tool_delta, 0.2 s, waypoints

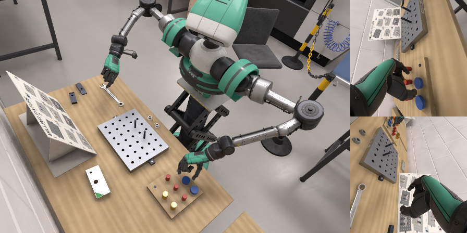R -230 811 892, -45 82 -35, 31 -22 -92, 32, tips 15 14 124, 15 79 125, 6 44 74, -10 40 67, -22 39 60. L 182 904 465, -19 85 -49, 95 3 -31, 32, tips 15 -15 125, 15 -79 125, 6 -44 75, -10 -40 66, -21 -39 60. Base. Camera 970, 11 75 65, 99 -14 0

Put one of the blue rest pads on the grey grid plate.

R500500500t500500500i500500500m500501500r500500500l500500500 L504503513500500500494t500495500i500505500m500500500r500500500l501500500 B500500500
